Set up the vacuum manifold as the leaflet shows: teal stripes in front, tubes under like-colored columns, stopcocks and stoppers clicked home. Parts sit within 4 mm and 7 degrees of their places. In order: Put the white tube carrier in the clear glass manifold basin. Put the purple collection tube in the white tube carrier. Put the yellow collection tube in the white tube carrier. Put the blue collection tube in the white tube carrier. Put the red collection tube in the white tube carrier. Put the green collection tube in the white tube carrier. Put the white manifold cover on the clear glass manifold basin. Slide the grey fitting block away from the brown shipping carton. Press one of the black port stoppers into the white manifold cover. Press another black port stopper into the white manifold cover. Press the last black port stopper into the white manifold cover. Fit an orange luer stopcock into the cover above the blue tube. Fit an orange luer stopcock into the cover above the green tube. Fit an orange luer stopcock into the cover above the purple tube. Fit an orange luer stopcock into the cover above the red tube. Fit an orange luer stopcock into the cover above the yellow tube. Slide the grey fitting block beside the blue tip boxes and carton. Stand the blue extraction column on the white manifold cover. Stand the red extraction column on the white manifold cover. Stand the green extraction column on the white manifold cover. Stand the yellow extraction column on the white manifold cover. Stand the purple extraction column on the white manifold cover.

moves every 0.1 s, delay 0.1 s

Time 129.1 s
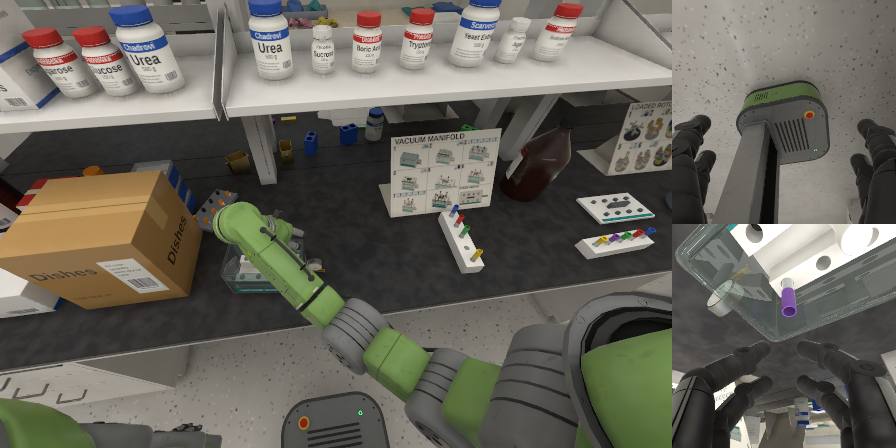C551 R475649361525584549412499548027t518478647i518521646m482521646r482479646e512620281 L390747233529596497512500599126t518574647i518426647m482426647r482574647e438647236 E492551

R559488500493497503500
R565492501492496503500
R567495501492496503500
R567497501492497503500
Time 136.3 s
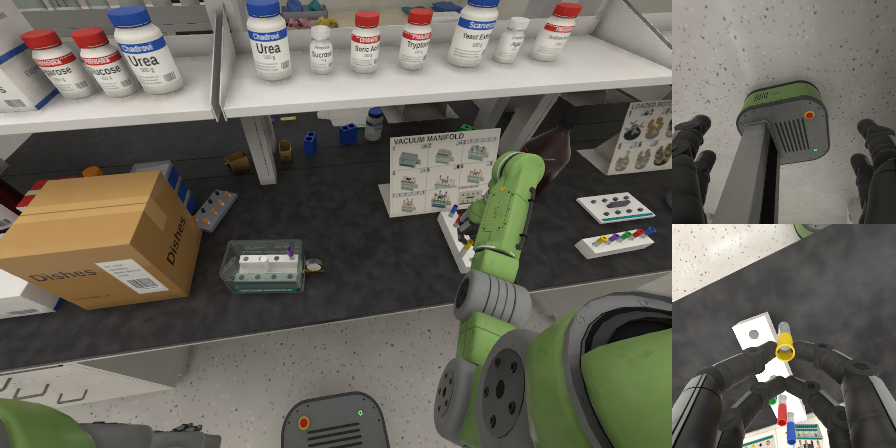C551 R593654360500600501403500524010t518489646i518514646m482506646r482495646e563610290 L389747233529596497512500599126t518574647i518426647m482426647r482574647e437647236 E492551

R436491493499501501500
R436491494499502501500
R436491494
R436490494500501501500
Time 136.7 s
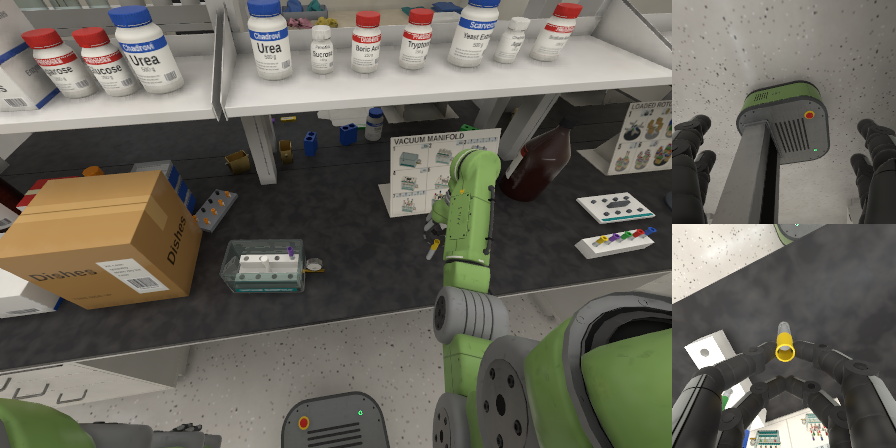C551 R564650358500600501403500526009t518489646i518514646m482506646r482495646e552610285 L389747233529596497512500599126t518574647i518426647m482426647r482574647e437647236 E492551

R436490493500501501500
R436489493500501501500
R436490493500502501500
R436489494
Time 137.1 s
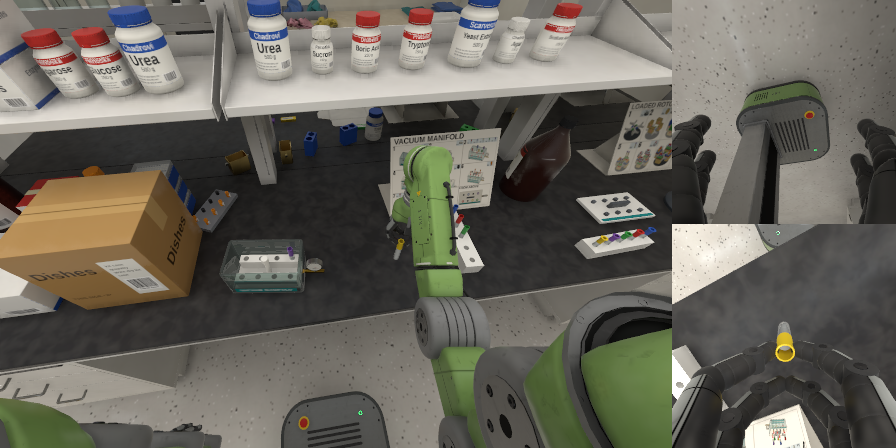C551 R540646356500600501404500527009t518489646i518514646m482506646r482495646e544610283 L390747233529596497512500599126t518574647i518426647m482426647r482574647e437647236 E492551

R437489494
R437488494499501501500e479488505 Le500501500
R437489494499502502500e477487507
R437489493e476487507
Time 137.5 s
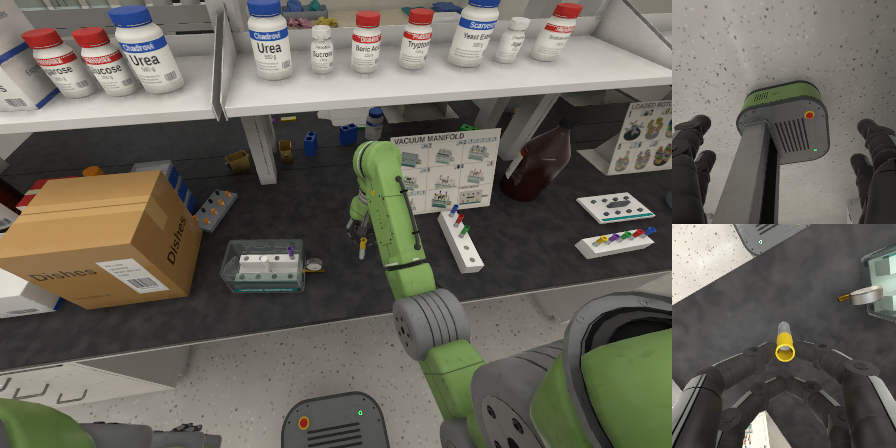C551 R514642354500600500404500529009t518489646i518514646m482506646r482495646e535606285 L390747233529596497512500599126t518574647i518426647m482426647r482574647e437647236 E492551

R438489493501501501500e474487508
R438489493501501501500e472484508 Le498499500
R437490493e471481508 Le500502500
R437491493500501502500e469484509
